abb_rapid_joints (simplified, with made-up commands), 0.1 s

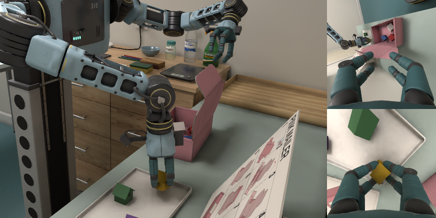R joints 92 41 -111 80 94 -65 -86, 556 -233 843, 7 5 -100, -55 83 0, 9, tips 19 -14 129, 19 11 130, -19 16 130, -19 -11 130. L joints 48 61 -30 92 116 -88 -69, 493 243 1050, 7 -76 -64, 11 65 -75, 33, tips 18 24 131, 19 -25 131, -19 -24 131, -19 24 131. Torso joints 680. Base. Camera 874 -834 1313, -44 81 -39, 87 49 5
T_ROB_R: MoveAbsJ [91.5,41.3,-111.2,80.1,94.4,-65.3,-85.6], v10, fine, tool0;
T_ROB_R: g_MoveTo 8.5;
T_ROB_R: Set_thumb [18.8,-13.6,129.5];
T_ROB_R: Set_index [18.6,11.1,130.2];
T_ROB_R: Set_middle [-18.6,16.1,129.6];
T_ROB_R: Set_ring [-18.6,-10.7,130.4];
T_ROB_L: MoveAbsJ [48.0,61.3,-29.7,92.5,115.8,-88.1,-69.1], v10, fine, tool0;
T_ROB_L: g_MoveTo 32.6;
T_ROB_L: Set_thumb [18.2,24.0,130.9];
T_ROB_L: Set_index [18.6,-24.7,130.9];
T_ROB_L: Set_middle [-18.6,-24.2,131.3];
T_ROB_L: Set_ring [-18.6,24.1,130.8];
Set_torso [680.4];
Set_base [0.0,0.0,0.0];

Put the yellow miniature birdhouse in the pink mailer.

T_ROB_R: MoveAbsJ [98.6,44.1,-109.2,87.7,95.5,-71.9,-79.4], v400, fine, tool0;
T_ROB_R: g_MoveTo 0.0;
T_ROB_R: Set_thumb [18.7,-6.2,126.1];
T_ROB_R: Set_index [18.6,-6.2,121.6];
T_ROB_R: Set_middle [-18.6,3.1,124.6];
T_ROB_R: Set_ring [-18.6,6.6,121.6];
T_ROB_L: MoveAbsJ [47.9,61.4,-29.6,92.6,115.9,-88.0,-69.1], v10, fine, tool0;
T_ROB_L: Set_index [18.6,-24.8,130.9];
T_ROB_L: Set_middle [-18.6,-24.1,131.3];
T_ROB_L: Set_ring [-18.6,24.2,130.8];
